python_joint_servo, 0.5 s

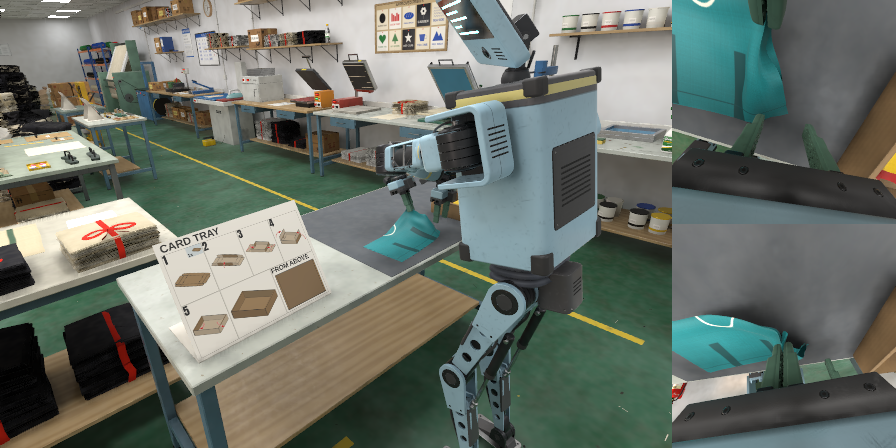R joints 76 13 -79 66 -95 102 48, 440 -86 888, -43 -4 -90, 9 -100 0, 2. L joints 84 -12 -104 80 -108 79 -76, 334 -137 865, 7 3 -100, 12 -99 -2, 54. Torso joints 505. Base. Camera -525 1073 1474, 71 -58 -40, -64 -76 -5
right.servo_j([1.325, 0.231, -1.376, 1.153, -1.662, 1.788, 0.833])
right.gripper.move(0.002)
left.servo_j([1.465, -0.203, -1.819, 1.401, -1.893, 1.378, -1.335])
left.gripper.move(0.054)
torso.move(0.505)
base.move(0.000, 0.000, 0.000)

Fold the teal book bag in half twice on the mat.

right.servo_j([1.333, 0.208, -1.382, 1.079, -1.671, 1.780, 0.783])
right.gripper.move(0.000)
left.servo_j([1.481, -0.206, -1.835, 1.383, -1.934, 1.377, -1.286])
